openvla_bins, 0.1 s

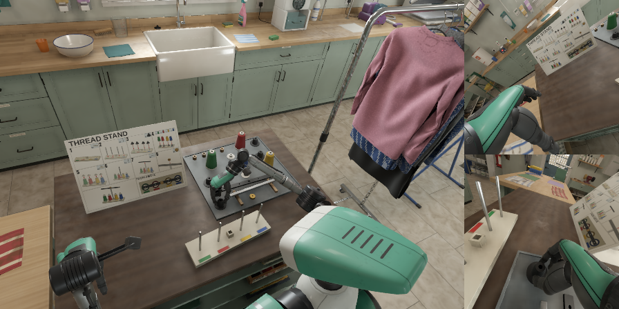R -50 199 1169, 0 92 39, -96 11 -26, 12, tips 15 28 124, 15 65 126, 6 44 72, -10 40 63, -21 39 57. L -328 274 666, -9 73 68, 56 60 -57, 96, tips 15 12 123, 21 -106 124, 4 -106 125, -13 -107 122, -28 -104 102. Base. Camera 975, 8 -73 -68

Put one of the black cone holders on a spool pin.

129 123 123 128 128 128 0 128 128 128 128 128 128 128 128 127 128 128 127 128 128 128 128 128 128 128 128 128 255 128 128 128 128 128 128 128 128 128 128 128 128 128 128 128 128 128 128
